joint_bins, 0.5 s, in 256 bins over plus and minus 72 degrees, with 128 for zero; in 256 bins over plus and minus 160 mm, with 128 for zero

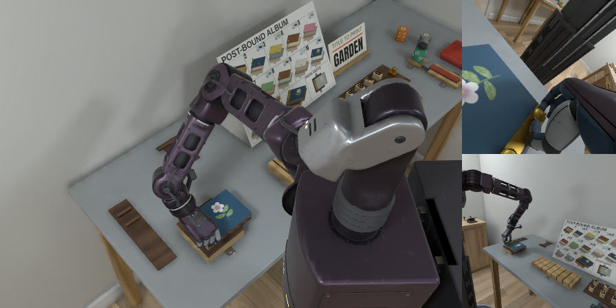R joints 64 63 -115 95 -68 59 52, 269 -282 857, 0 0 -100, -80 60 0, 7, tips 14 25 90, 15 52 91, 6 37 58, -8 34 52, -17 33 47. Torso joints 804. Base. Camera 214 313 1895, -1 -64 -77, -100 2 0

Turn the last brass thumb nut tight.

108 152 136 143 162 66 169 0 128 128 128 128 128 128 128 128 126 128 128 126 127 128 126 128 128 128 128
